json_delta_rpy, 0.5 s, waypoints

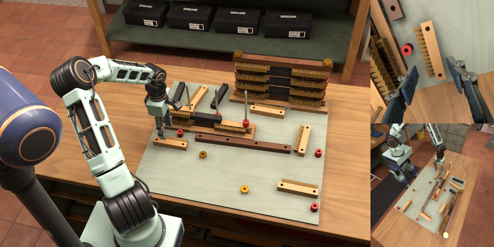R 507 96 927, 0 0 -100, -100 1 0, 55. Base. Camera -403 -382 2131, 60 26 -76, 27 -96 -11

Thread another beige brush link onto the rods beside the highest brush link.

{"arm": {"position": {"x": 1.1, "y": -3.6, "z": -63.2}}, "base": {"forward": -0.1, "left": 0.1, "turn_left": 0.0}}
